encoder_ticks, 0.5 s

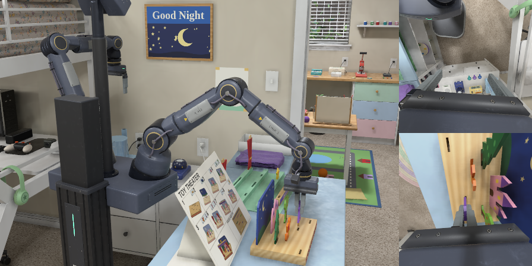R joints 75 37 -9 68 3 55 -93, 144 -734 108, 0 0 -100, -17 99 0, 5. L joints -3 -3 5 97 -20 89 8, 351 273 411, 0 0 -100, 0 100 0, 110. Torso joints 571. Base. Camera -1258 -1175 789, 82 50 -27, 52 -86 0
2901,2466,1940,2827,2084,2675,995,5,2017,2012,2100,3149,1825,3062,2139,110,571,0,0,2048

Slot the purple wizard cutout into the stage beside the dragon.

2901,2471,1941,2830,2084,2668,996,0,2017,2012,2100,3149,1825,3062,2140,110,571,0,0,2048
